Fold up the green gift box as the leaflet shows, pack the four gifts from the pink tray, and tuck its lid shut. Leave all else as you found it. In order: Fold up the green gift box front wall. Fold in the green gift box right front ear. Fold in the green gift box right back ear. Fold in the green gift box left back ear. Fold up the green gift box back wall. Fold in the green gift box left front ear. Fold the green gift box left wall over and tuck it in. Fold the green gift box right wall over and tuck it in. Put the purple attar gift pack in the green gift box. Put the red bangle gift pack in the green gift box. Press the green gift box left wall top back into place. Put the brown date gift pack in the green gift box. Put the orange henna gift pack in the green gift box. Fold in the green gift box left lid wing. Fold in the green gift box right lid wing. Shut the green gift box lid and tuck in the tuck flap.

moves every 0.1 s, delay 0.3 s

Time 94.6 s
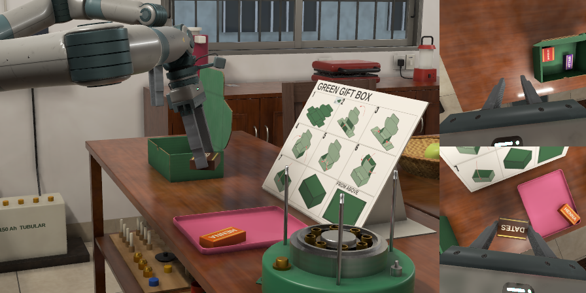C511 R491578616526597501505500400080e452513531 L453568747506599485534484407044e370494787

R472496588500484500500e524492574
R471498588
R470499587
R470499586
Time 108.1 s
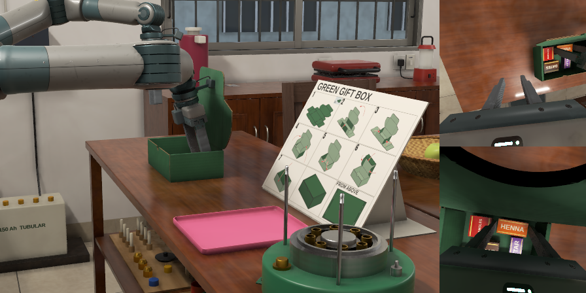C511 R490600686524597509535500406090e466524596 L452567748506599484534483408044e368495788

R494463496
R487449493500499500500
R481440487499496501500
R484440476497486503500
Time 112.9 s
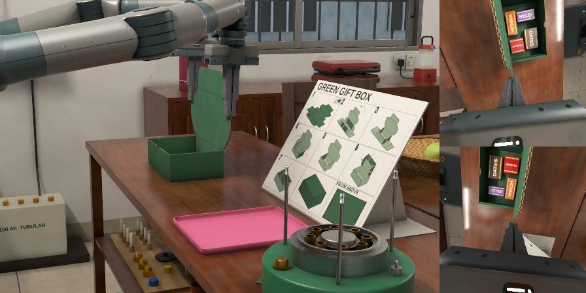C511 R507562662497600499594503535002e465508591 L481562732497600499405497468002e403498760

R493510498499516501500 L493510497501483501500
R489510498499524500500 L490510495501475501500
R486510498499531500500 L488510493501469501500e494497505
R485510499499535500500e500501491 L487510491501465501500e494495505
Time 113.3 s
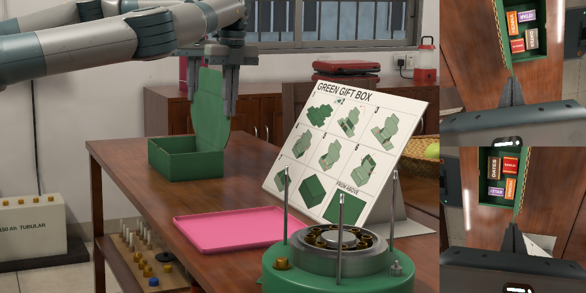C511 R506562662497600499596503528002e465508591 L481562732497600499408497462002e403498761

R484510501499537500500 L488510489501462501500e495494503
R484510502498539500500 L488510488501461501500e496494502
R484509504498539501500 L489510486501461501500
R484509505498539501500 L490509485501461501500
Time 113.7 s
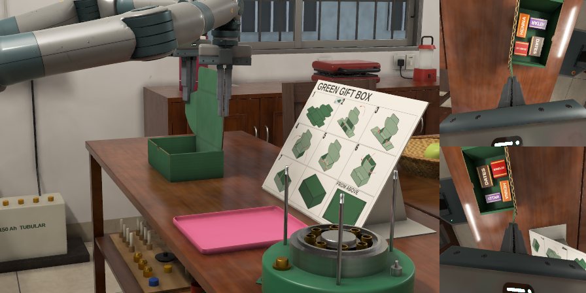C511 R501562661498600500599502488002e465507587 L476562729499600499431499428002e400495763

R485509507499539501500 L492509485500461502500
R485508508499539501500 L493508484500461502500e503495493
R486508509499539501500 L494508483500461502500e504494491
R486507510499539502500 L495507483500461502500e505494490
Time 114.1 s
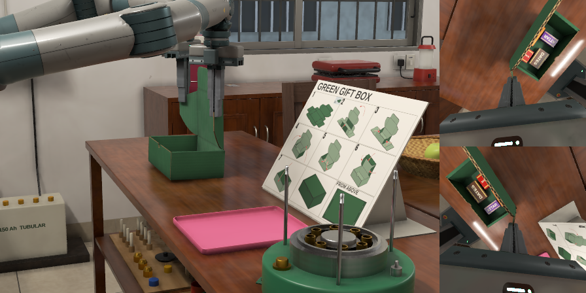C511 R497563663500600500588500453002e465506585 L474563726500600500462500408002e398492763

R488507511500539502500 L497507483499461502500e506495490
R489506512500538501500 L499507483499462501500e507495489
R489508510502533498500 L498508484500466498500
R488510507504527494500 L495510486501472494500
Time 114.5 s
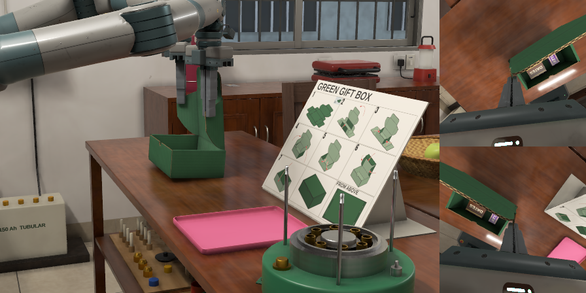C511 R493563666500600500561500421002e464505587 L473563721501600501504501400002e398489761

R487513502506517488500e500498481 L491513489503481488500
R485515497507510484500e499496473 L487515491505490484500
R485516495508504481500 L485517493507496481500
R485517494508502480500 L484517494507498480500
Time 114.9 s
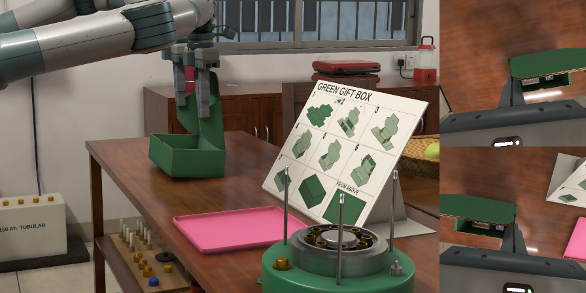C511 R489565669510599504532500405002e464504584 L472565716510599504537500407002e397485760

R486518494508501480500 L484518494507499479500
R486519494508501480500 L485519495507499479500e492492503
R487518494508500480500 L486519495508500479500
R488518495508500479500 L487519496508500479500
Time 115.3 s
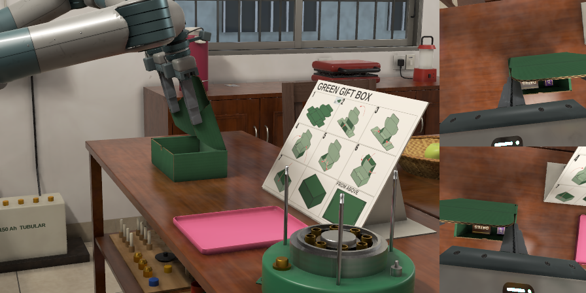C511 R485569667531594511531501405002e464503575 L468569714531594512539499408002e390481764

R489518495508500479500 L488519496508500479500
R490517496508501480500 L489518496507499480500
R492514497507501483500 L492515497505499482500
R493510498506501487500e503515504 L494511497504499486500e515518495
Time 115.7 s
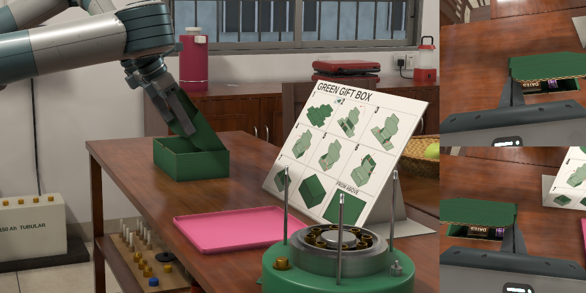C511 R482576666552583519532502405002e464506571 L464575713553583520538498407002e390480764

R496505498504501492500 L496506498e510512496
R497501499 Le505505497
hold
L498500500500500499500
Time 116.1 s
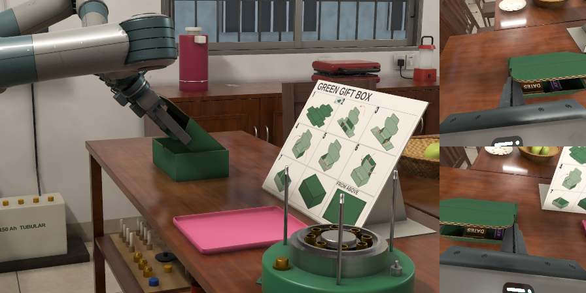C511 R480580665565572524532503405002e465512572 L462579712566572524537497407002e395486763

hold
hold
hold
R499499499500500500520
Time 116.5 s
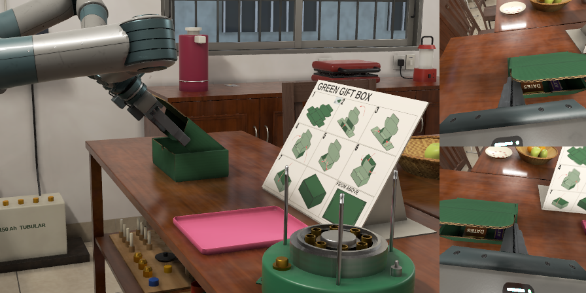C511 R479580665566571525532504405002e465512572 L462580712566571524537497407002e395486763

hold
L499500500
hold
R497497499
R494492498
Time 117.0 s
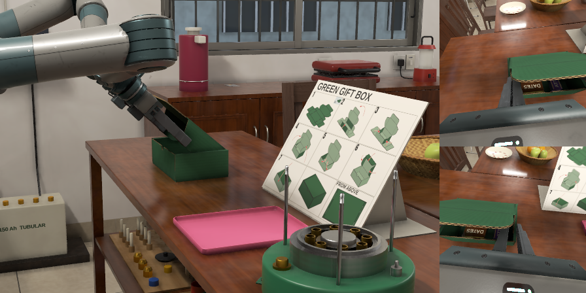C511 R479580665566571525532503405022e465512572 L462580712566571524538497407002e395486763

R489482495499499500500
R484470490497497501500
R484462479492493504500e490465476
R489457466485487510500
R498459465479479514500e478452453
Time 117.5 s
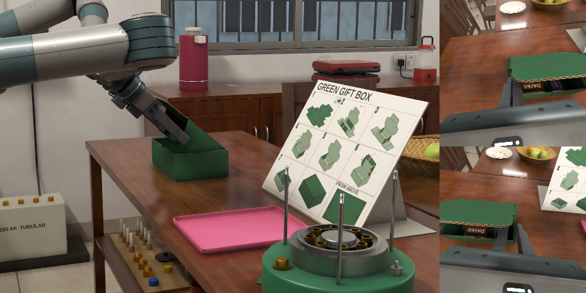C511 R477577664566571525532503405022e464509571 L462580712566571524538497407002e395486763

R509463477477471515500e479459464
R517468492476465514509
R523473505477461512500
R527475512477459511500
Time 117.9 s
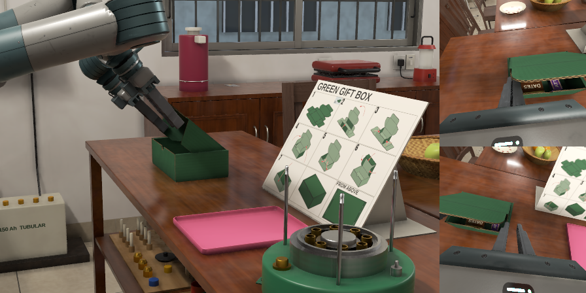C511 R475564655554581521547491412022e458494558 L462580712566571524538497407002e395486763

R527476517478457511510
R526477521477455511500
R520479529479453510512e512508560
R507484545482453510500
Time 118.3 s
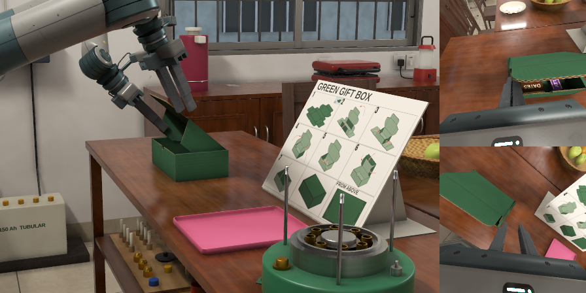C511 R483556656534593517580481443041e457489561 L462580712566571524538497407002e395486763

R494490558486454509516
R485494562490459508500
R482497555492466507511
R481503539495475505500
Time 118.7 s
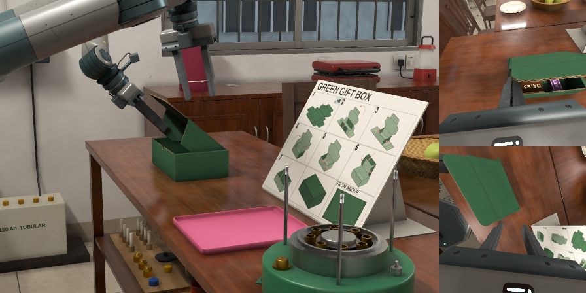C511 R489550666515599507599485493066e460491582 L462580712566571525538497407002e395486763

R481508523497483503504 L499499499500500499514
R483512509
R486511501 L498500498
R490508498 L494503498501501500500
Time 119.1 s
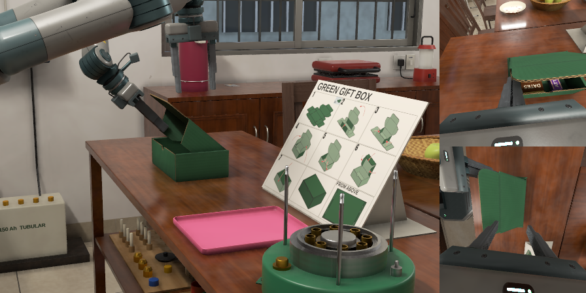C511 R484549683505600502595494530084e460493600 L462580712566571524538497407004e395486763

Re500499498 L489506498502502501500
R497501499500500500500 L485509498503503501500
L485509498
L489506498
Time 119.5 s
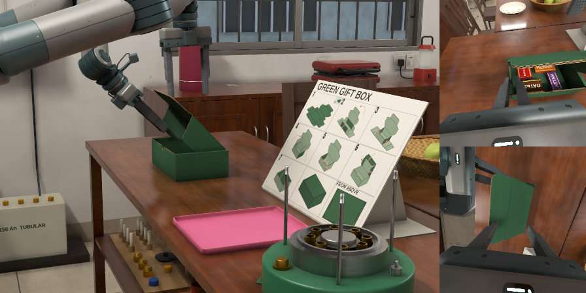C511 R480553684505600502593495535084e460494599 L461580712567571524537497407016e395487763

L494502499501501500484
hold
hold
L499499499
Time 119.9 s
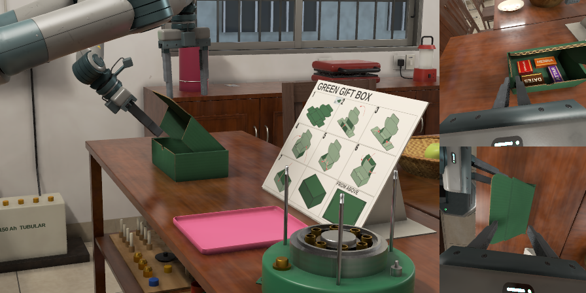C511 R479553684505600502593495535084e460493599 L457583711567570525535500406014e396488763

L500500500
L503501501e501500499
L505504503e501503500
L506506503e502509503
R498501499 L506508503e502516507
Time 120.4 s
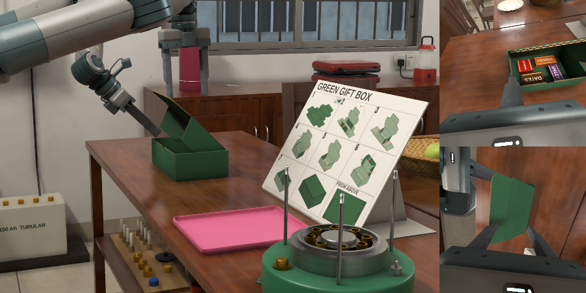C511 R479553684505600502593495535084e460493599 L457583711567570524534500406000e396488763

R492507497500500501500 L504508502e502520509
R488515495499500502500 L502509502e502521509
R487522495498500504500 Le502517506
R489526495497500507500 L500509501
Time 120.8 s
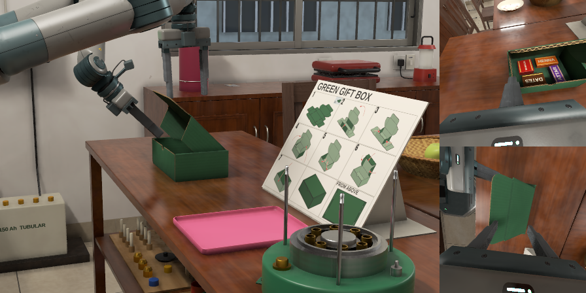C511 R479553684505600502593495535084e460494599 L459584712567570524534500406000e396491764

R490529496496500511500
R492531496495500514505
R495528498
R499524499
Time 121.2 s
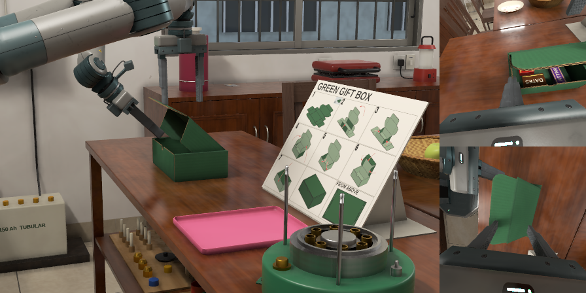C511 R475559682500600500594500535083e462498599 L459585712568569525534500406000e396493766

R501520500
R502517500500499499492
R503515501501500496500
R504512501502500493483
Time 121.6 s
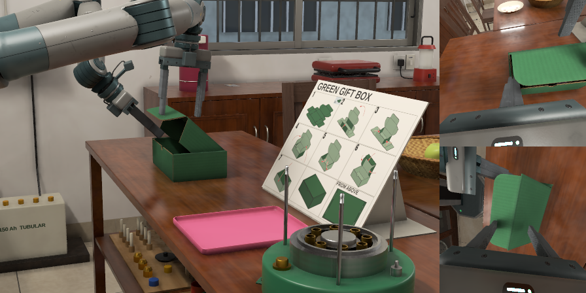C511 R474567682489599496593512535088e463504602 L459585712568569525534500406000e396493766

R504508502503500492500
R505507502504500491490
R505507502504500491490
R503506502504499491492
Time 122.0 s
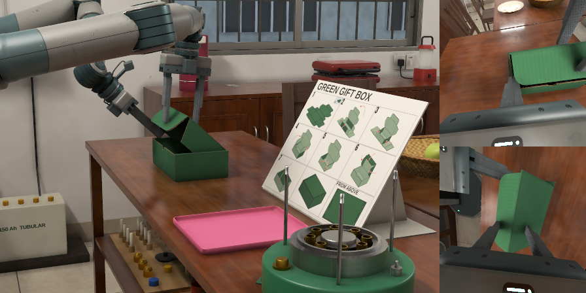C511 R475571682494600498593506535070e463505601 L459585712568569525534500406000e396494766

R503505502503499493500
R502504501502499495495
R502504501
hold
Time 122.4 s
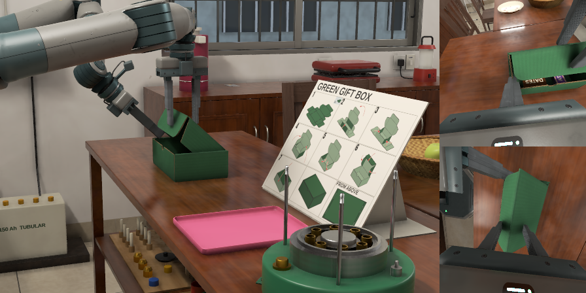C511 R477571683503600501594496535056e463504597 L459585712568569525534500406000e396494766

hold
R501503501500500500500
hold
hold
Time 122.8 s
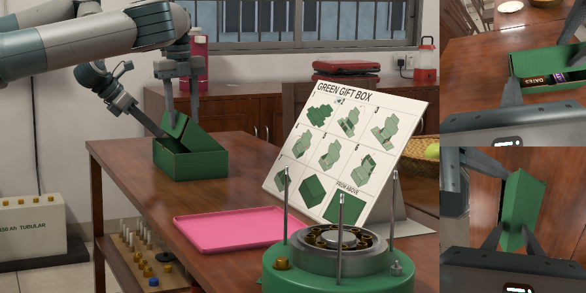C511 R477572683507600503593493535053e463504597 L459585712568569525534500406000e396494766

L497505501
L493499501
L484492506498500503500
R499503500 L478486513497500505500
L494486521491502511500
L518490524484504517500e456485531
L539494525479505521500e464493526
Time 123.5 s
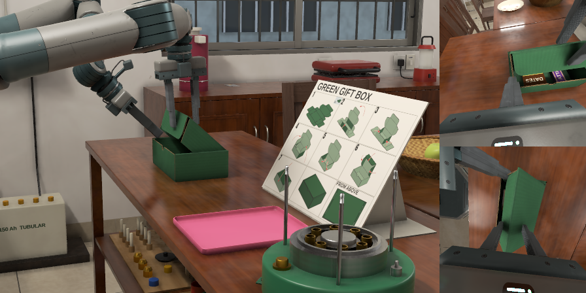C511 R477572683507600503593493535053e464504597 L455582715565572523534499406000e393492769

L549494525476505522500e478512523
L551493523476505521500e494536520
L548493522476505520500e508544512
L545495521477505519500
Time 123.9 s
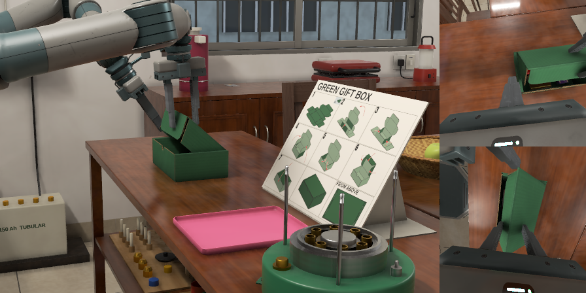C511 R477572683507600502593493535053e463504597 L464581722550587507532490406000e381489777

L543497513478506518500
L543503498480506517500
L543509485482507516526
L542516470484507514500
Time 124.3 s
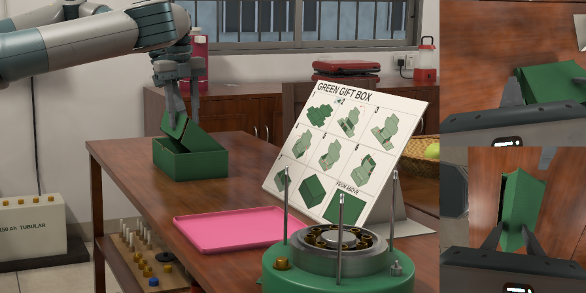C511 R477572683507600502593493535053e463504597 L481580730526594479531471409000e385502779

L540522457486506512540
L534528448489505509529e556537435
L527531444493503506523
R499502499501500499500 L518530447
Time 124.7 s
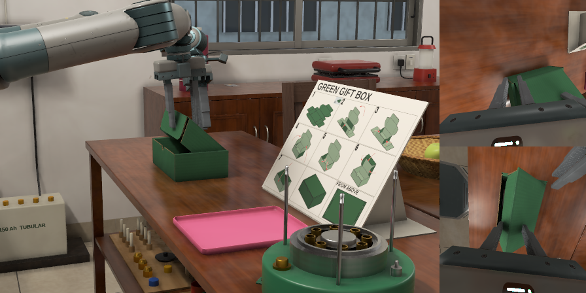C511 R477572683507600502593493535053e463504597 L493584723510592463530462413052e403515765

R499504498501500497500 L512527452500500500513
R498505498502501496500 L504520464
R498506497502501495500e500498495 L495512476
R499506497e500499496 L492505487
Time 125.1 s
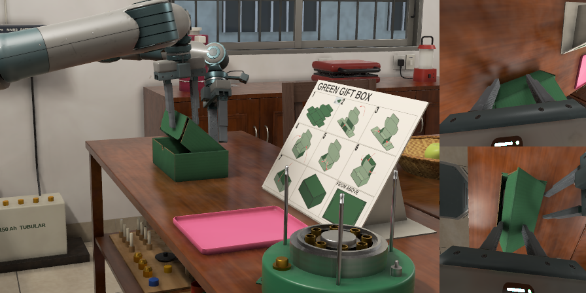C511 R477573683508600503593491535053e464504596 L501594706503590457530458414088e415523749

Re500500499 L493501495
hold
hold
hold
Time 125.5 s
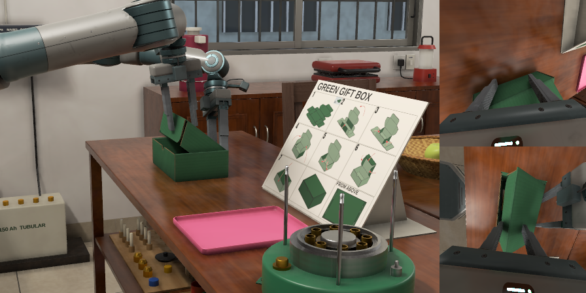C511 R476574683512599505593487534053e463503594 L500597700504590458530458414088e415524749

R499506497500500497500
R497510497501500495500
R495515496502500491500
R494519496503500490500
R494520496503500492500
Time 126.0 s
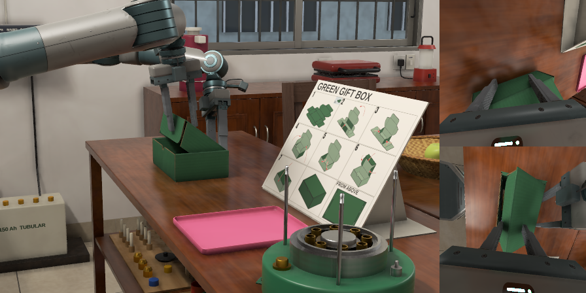C511 R476575682514599505593485534053e464503594 L499597699504590457530458414088e415524750

R494519496
R495514497500500501500
R496508497497500507505 L500499500
R496503497494500514500 L503496502
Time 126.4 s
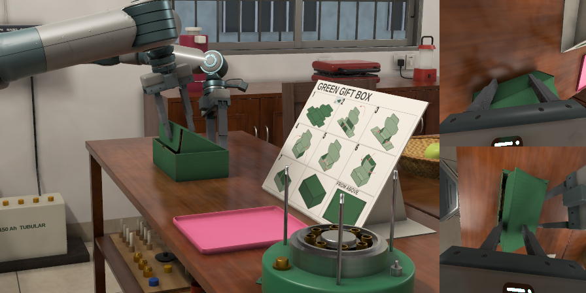C511 R474579682524597509591474533053e464504591 L499597699504590457530458414088e415524750

R495500498492500520503 L506490506
R494500497491500524500 L505478515
R494501498491500526500 L502466524e499485500
R494504498492500523500 L495453534e493476509
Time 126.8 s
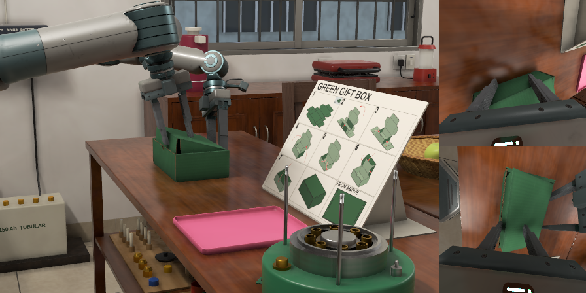C511 R473582681517598506592482534062e464507593 L500596700504590457530458414088e415524749

R494508499493500519500 L487444541502500500500
R495510499495500513500 L475445547506499500500
R496511499 L463450550512499500500
R496510499 L454456553516498501500e463456536
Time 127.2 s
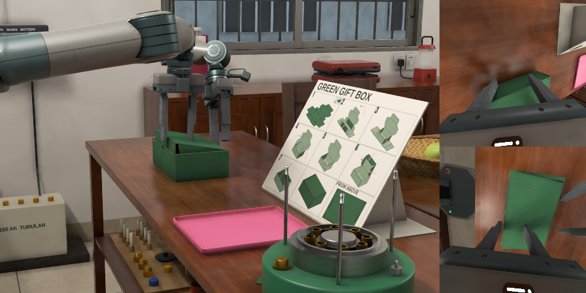C511 R472582680490599496593510534062e465512599 L501586708504590458530458414088e413517752

R497509499 L450460552518498501500e461455533
L453465547517498501500e463460527
L459471541515499501500e469467520
L470478531511499501500e478478513
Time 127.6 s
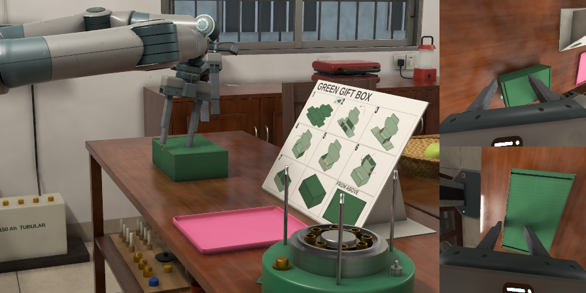C511 R471585680482598493592519534062e465514601 L490570724505595469531469410088e401502764

L479485521508499501500
L488491511
hold
hold
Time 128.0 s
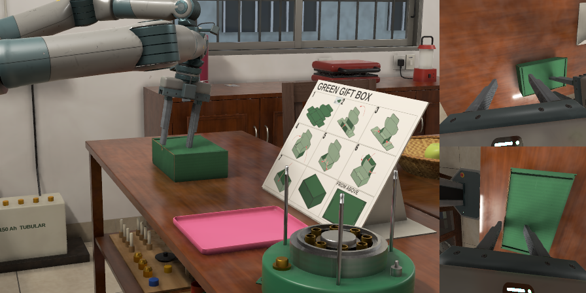C511 R471586680483598494592518534062e465514601 L478561737505599484533484407088e391493771

R497505499
hold
hold
hold
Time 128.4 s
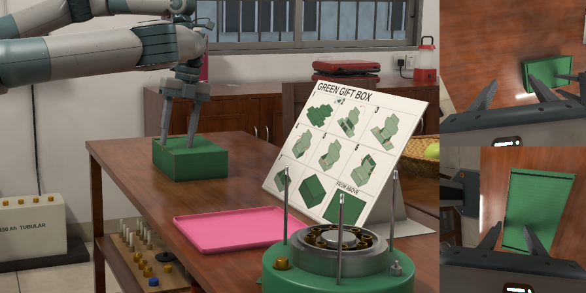C511 R471586680484598494592518534061e465514601 L476560739505599487533486407088e390492771

hold
L500499499
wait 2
R497499499 L500500499
R497491498500501502500
R499480491500504501500e500489493
R502468482500509498504e500480482
R507460466500518495500e500472463
R510459452500526492513e499471447
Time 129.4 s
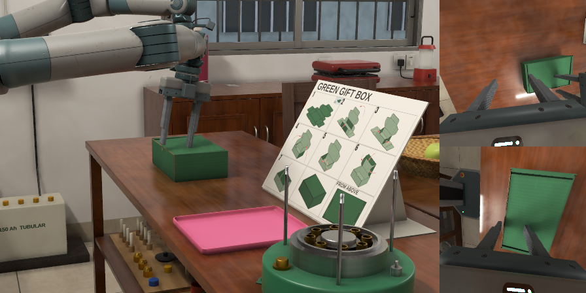C511 R471585680483598493592519533062e465514601 L476560739505599487533486407088e390492771

R513460441501532491500e496469435
R514461438501533490508
R513465443500530491500
R510471452500526492508
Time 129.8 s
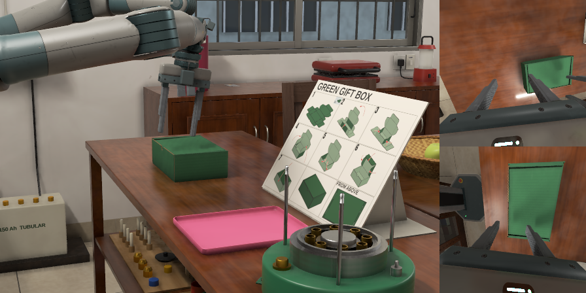C511 R473573670488599497598513514075e464504585 L476560739505599487533486407088e390492771

R507479465500519495500
R504486476500513496500
R502491486
R500496493499503499500
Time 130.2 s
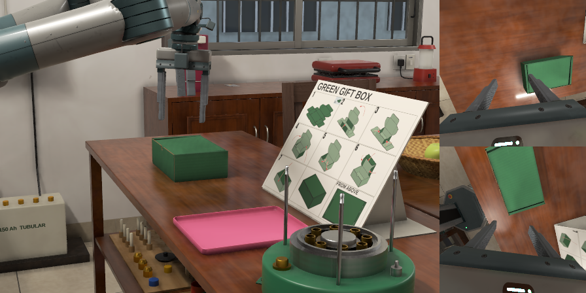C511 R478562652497600500598503481091e461496568 L476560739505599487533486407088e390492771

hold
hold
hold
hold
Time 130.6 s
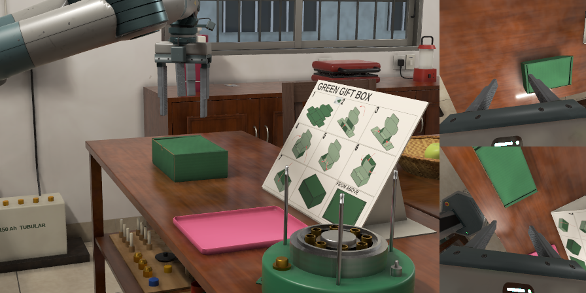C511 R479560647500600500596500473091e460495564 L476560739505599487533486407088e391492771

hold
hold
hold
hold
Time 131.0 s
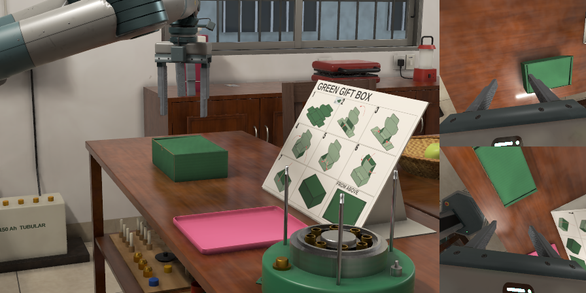C511 R479560647500600500596500473091e460495565 L476560739505599487533486407088e391492771

hold
hold
hold
hold
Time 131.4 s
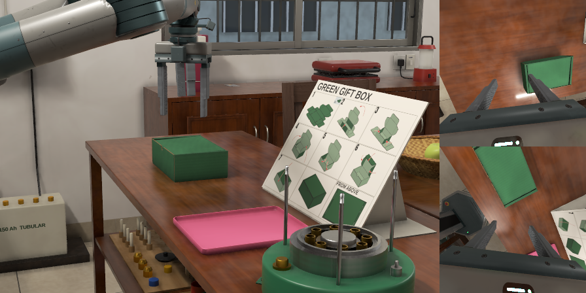C511 R479560647500600500596500473091e460495565 L476560739505599487533486407088e391492771

done
